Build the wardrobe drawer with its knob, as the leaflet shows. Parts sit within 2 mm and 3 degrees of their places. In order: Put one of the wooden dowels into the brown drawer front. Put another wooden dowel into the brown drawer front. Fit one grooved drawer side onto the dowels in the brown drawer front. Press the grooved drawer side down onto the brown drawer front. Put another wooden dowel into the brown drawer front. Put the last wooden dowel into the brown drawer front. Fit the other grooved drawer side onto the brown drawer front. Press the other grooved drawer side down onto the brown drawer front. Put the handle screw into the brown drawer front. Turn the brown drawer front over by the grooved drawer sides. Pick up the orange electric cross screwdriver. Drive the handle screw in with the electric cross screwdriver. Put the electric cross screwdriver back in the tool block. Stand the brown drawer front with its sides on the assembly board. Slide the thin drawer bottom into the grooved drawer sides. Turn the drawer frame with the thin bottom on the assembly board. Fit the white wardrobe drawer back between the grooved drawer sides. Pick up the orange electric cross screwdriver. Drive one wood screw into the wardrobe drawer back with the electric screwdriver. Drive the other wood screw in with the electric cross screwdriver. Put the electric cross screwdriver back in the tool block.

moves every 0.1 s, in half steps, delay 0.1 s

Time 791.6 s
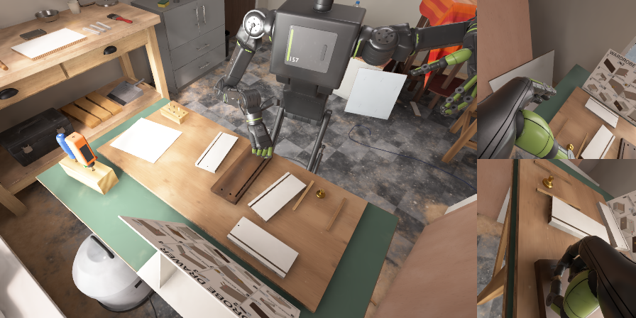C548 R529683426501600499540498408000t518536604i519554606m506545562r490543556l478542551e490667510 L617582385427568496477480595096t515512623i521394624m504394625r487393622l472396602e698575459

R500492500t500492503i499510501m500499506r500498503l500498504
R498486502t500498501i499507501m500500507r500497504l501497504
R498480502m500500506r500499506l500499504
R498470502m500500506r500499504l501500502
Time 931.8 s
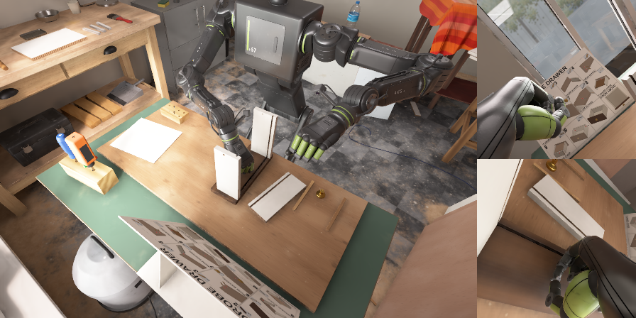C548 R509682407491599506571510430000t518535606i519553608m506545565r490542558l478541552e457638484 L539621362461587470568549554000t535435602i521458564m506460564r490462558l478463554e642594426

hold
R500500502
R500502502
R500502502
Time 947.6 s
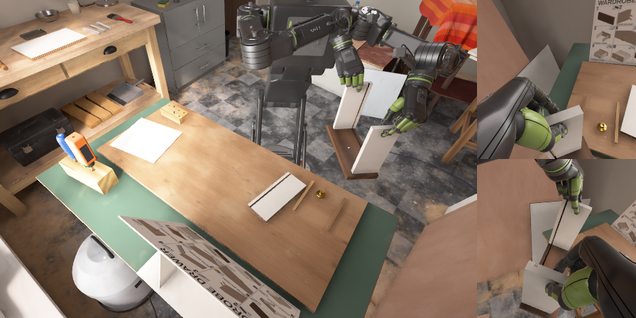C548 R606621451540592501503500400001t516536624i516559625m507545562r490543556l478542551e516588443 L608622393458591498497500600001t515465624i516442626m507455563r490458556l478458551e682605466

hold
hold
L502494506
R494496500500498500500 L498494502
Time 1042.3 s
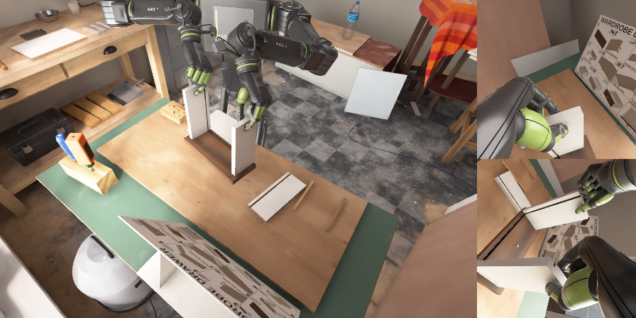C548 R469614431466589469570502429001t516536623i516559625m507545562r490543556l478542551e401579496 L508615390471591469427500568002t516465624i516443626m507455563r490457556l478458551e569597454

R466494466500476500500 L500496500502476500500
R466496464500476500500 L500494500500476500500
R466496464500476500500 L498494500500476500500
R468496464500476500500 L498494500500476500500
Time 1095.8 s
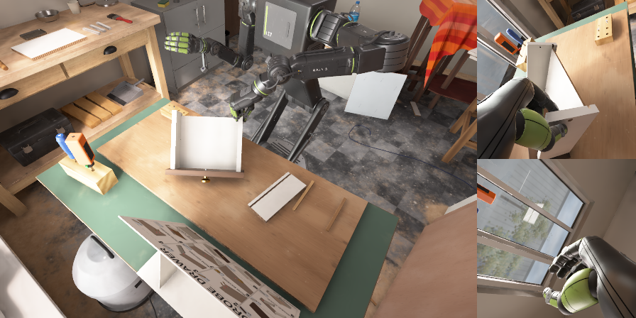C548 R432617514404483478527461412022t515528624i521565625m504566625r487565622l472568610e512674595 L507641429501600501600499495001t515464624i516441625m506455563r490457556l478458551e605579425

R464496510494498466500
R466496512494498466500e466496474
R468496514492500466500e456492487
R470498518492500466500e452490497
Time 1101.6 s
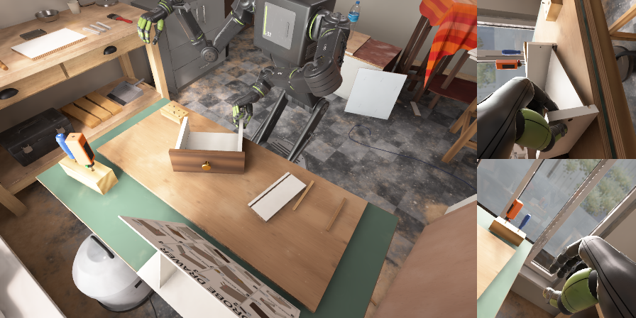C548 R412621534473587458452450428022t515528624i521565625m504566625r487565622l472568610e468656584 L508671455497573431600500495001t515463623i516441625m506455563r490457556l478458551e567599427

Le500506500
Lt506462479i511547468
hold
Lt504470486i508538478
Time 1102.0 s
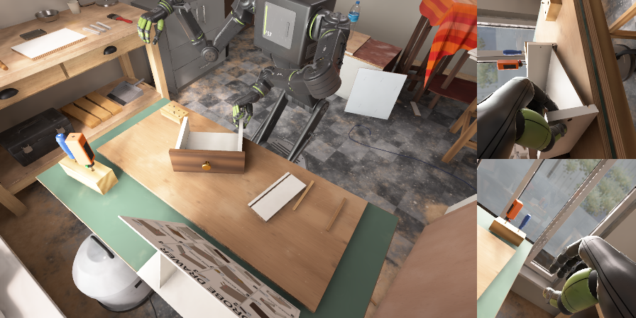C548 R412621534473587458452450428022t515528624i521565625m504566625r487565622l472568610e468656584 L508672455496572431600501495001t515464623i516441625m506455563r490457556l478458551e567601427

Lt501489496i502514495
Lt500501500i500499500
Lt500502500i500496500
Lt501504500i500495500
Lt501515500i500487500m500501505r500502503l501502502
Lt501513501i500488500m500501504r501503504l500501503
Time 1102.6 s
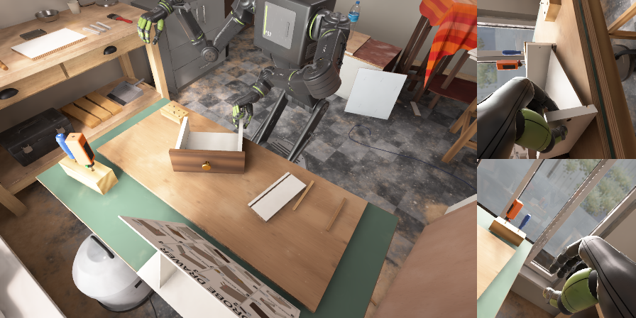C548 R412621534473587458452450428022t515528624i521565625m504566625r487565622l472568610e468656584 L508672456497572431600500495006t515466624i516436625m506455563r490457556l478458551e567601427

Li500494500m500501507r500500505l501502506
Lt500502500m500500506r500500503l500500504
Lm500500506r500500502l500500502
L502498500m500501504r500500502l500500502
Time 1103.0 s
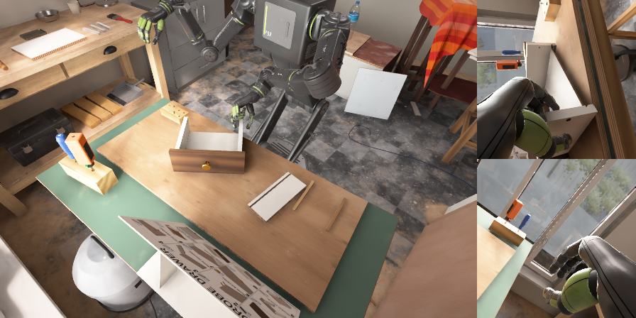C548 R412621534473587458452450428022t515528624i521565625m504566625r487565622l472568610e468656584 L508672456497572431600500495022t515479624i516427625m506457570r490459561l478460556e567601427

L502494506m500500504r500500502
L502488512m500499504r500500502
L502476522m500499502r500500502l501500501
L504466530m499500500r500500502
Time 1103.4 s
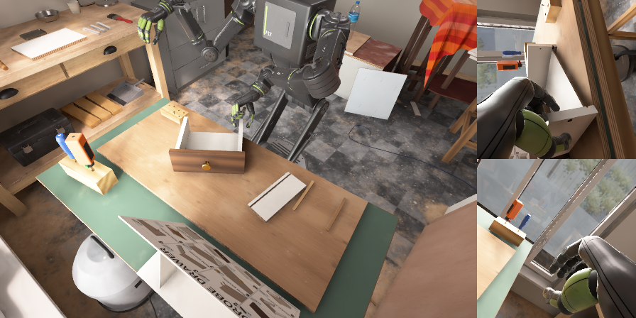C548 R412621534473587458452450428022t515528624i521565625m504566625r487565622l472568610e468656584 L508671457497572431600500495021t515478624i516427625m506457575r490459564l478460558e566601427

L506462534m500500499
L504464532r500501501l500501501
L504472524
L504482516
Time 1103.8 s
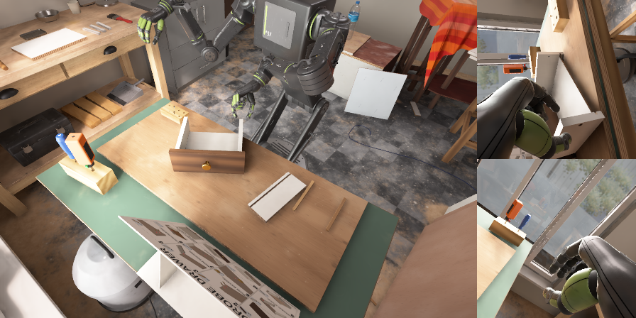C548 R412621534473587458452450428022t515528624i521565625m504566625r487565622l472568610e468656584 L509663464496572431600500495021t515478624i516427625m506456575r490459565l479461559e561599429

hold
L502496502
hold
hold
hold
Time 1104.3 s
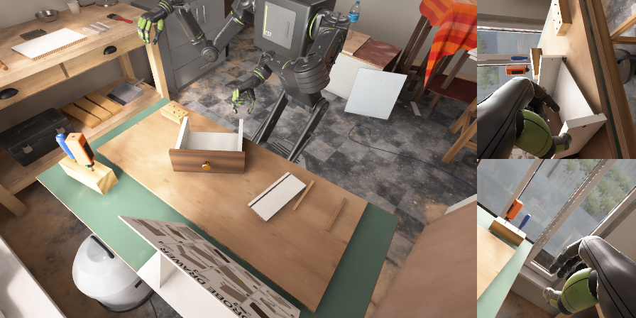C548 R412621534473587458452450428022t515528624i521565625m504566625r487565622l472568610e468656584 L509661466497572431600500495021t515478624i516427625m506456575r490460566l479461560e559599430

hold
hold
L504500498
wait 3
Lt500501500i500499500
Lt499508502i501490502m499499511
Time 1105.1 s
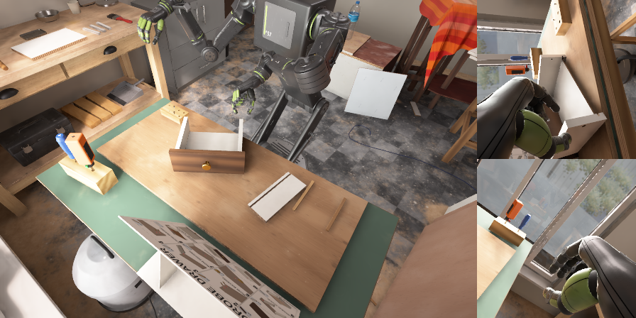C548 R412621534473587458452450428022t515528624i521565625m504566625r487565622l472568610e468656584 L509661466497572431600500495022t515478624i516427625m506456575r490460566l479461560e559599430

Lt499520502i503481502m498489532
Lt500528500i507472499m499461547
Lt500525497i506479497m501440537
Li505487497m502456518
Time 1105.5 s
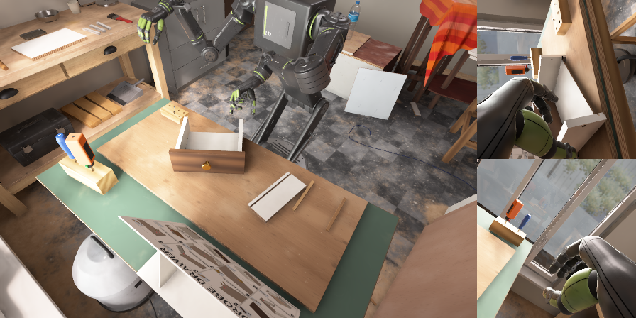C548 R412621534473587458452450428022t515528624i521565625m504566625r487565622l472568610e468656584 L509661466497572431600500495069t515502626i520402627m504434618r490460566l479461560e559599430

Lt500507498m501473502
Lm500490499
hold
L502498498t500497501i500501500m500501499
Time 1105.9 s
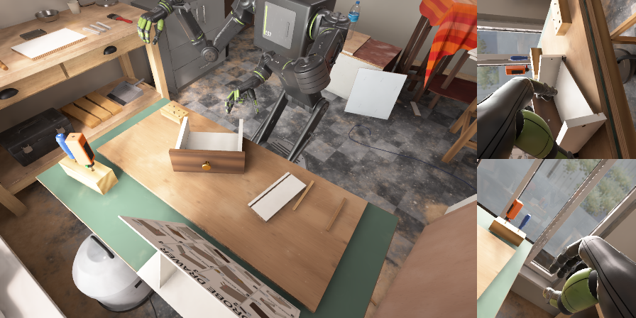C548 R412621534473587458452450428022t515528624i521565625m504566625r487565622l472568610e468656584 L509661466497572431600500495096t515513623i524396625m506394625r490460566l479461560e559599430

L502498492502496502500m500503500
L502496484502490506500i500501500e510498494
L502492470504482510500e516496494
L503490458506476512500
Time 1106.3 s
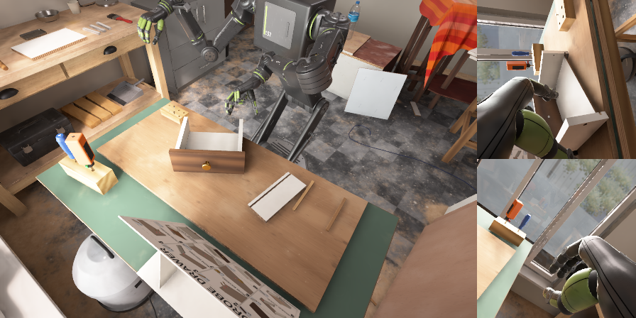C548 R412621534473587458452450428022t515528624i521565625m504566625r487565622l472568610e468656584 L509661463498573432600503500095t515510624i523401626m506397625r490460566l479461560e561599429

L503490452508472514500
L503490450508470516500
L503490448506470516500
L503490448506470516500
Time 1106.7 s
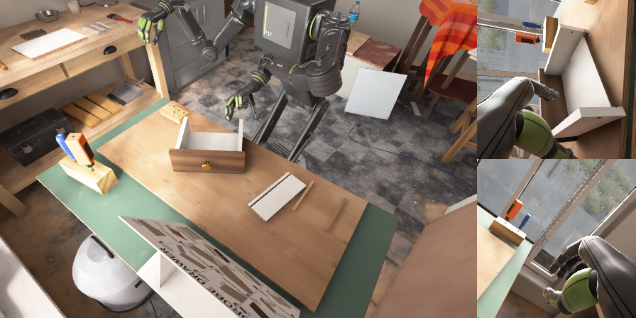C548 R412621534473587458452450428022t515528624i521565625m504566625r487565622l472568610e468656584 L509659452504577436597513522095t515509624i523402627m506397625r490460566l479461560e568599426

L503490450506470514500
L503488450508468514500e524498492
L503490450508470516500e522494494
L503490448506470516500e524502494
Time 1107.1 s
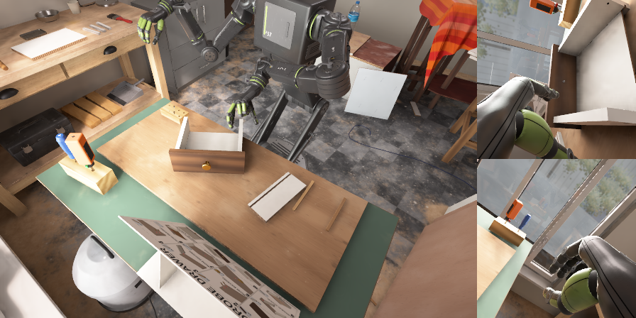C548 R412621534473587458452450428022t515528624i521565625m504566625r487565622l472568610e468656584 L509658441510581442586522546095t515509624i523402627m506397625r490460566l479461560e574600425

L503488448506470516500e522506496
L503490450508470516500e520504496
L503490450508470514500e514500498
L503488450506470514500
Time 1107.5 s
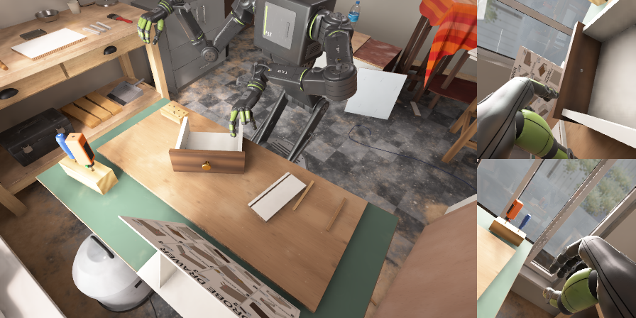C548 R412621534473587458452450428022t515528624i521565625m504566625r487565622l472568610e468656584 L510656430513586450570528565095t515509624i523402627m506397625r490460566l479461560e579600424

L503488448506470516500
L505492448506470516500
L507492452506470516500
L511494454508470514500
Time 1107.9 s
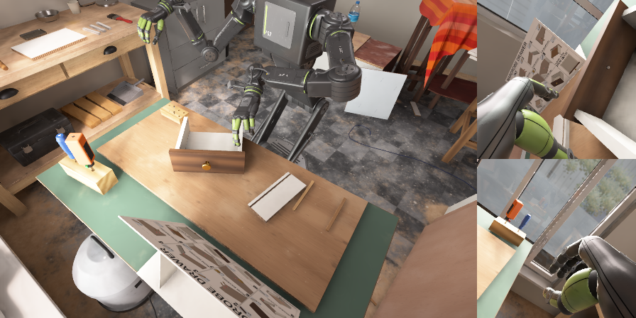C548 R412621534473587458452450428022t515528624i521565625m504566625r487565622l472568610e468656584 L510654419513589457550531581095t515509624i523402627m506397625r490460566l479461560e582601423

L519500458508470514500
L526504464506470516500
L530506466506470516500e520504498
L532508466506470516500e520500498
